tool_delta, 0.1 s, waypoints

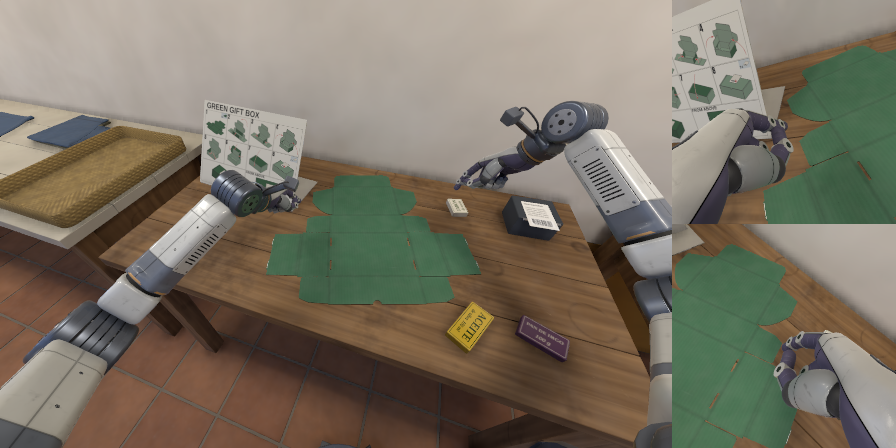R 335 396 492, -35 89 -30, -4 31 95, 0, tips 33 78 94, 29 110 121, 6 40 64, -10 37 59, -22 38 55. L -120 482 517, 31 95 9, 3 8 -100, 0, tips 32 -78 94, 29 -106 124, 6 -41 64, -10 -37 59, -22 -37 55. Base. Head -7 45. Camera 602, 0 70 71, 100 0 0

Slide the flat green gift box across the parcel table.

R484534526516523507500t500500500i500501500m500500500r500500500l500500500 L500500500500500500501t500500500i500497498m500500500r500500500l501501500 B500500500 E500497
